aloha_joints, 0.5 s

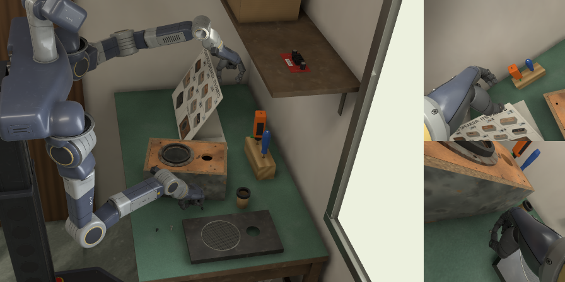R joints 29 6 -59 85 5 -49 0, 451 -13 26, 3 1 -100, 87 49 3, 0, tips 17 38 106, 19 52 108, 7 45 63, -10 43 56, -22 42 51. L joints 45 80 -65 70 59 -74 18, 651 308 352, 0 0 -100, -100 1 0, 52, tips 15 -13 125, 24 -80 125, 6 -80 126, -10 -40 66, -21 -39 59. Torso joints 701. Base. Camera 156 -1340 1415, 20 76 -62, 97 -22 6
[0.791, 1.391, -1.142, 1.215, 1.035, -1.284, 0.319, 0.54, 0.015, -0.013, 0.125, 0.024, -0.080, 0.125, 0.006, -0.080, 0.126, -0.010, -0.040, 0.066, -0.021, -0.039, 0.059, 0.502, 0.107, -1.023, 1.479, 0.087, -0.855, 0.004, 0.00, 0.017, 0.038, 0.106, 0.019, 0.052, 0.108, 0.007, 0.045, 0.063, -0.010, 0.043, 0.056, -0.022, 0.042, 0.051, 0.701, 0.000, 0.000, 0.000]

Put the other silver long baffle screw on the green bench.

[0.792, 1.391, -1.142, 1.216, 1.035, -1.284, 0.319, 0.55, 0.014, -0.013, 0.125, 0.024, -0.080, 0.125, 0.006, -0.081, 0.126, -0.010, -0.040, 0.066, -0.021, -0.039, 0.059, 0.492, 0.105, -1.018, 1.389, 0.087, -0.763, -0.001, 0.00, 0.018, 0.044, 0.103, 0.021, 0.045, 0.104, 0.007, 0.045, 0.063, -0.010, 0.043, 0.055, -0.022, 0.042, 0.051, 0.701, 0.000, 0.000, 0.000]
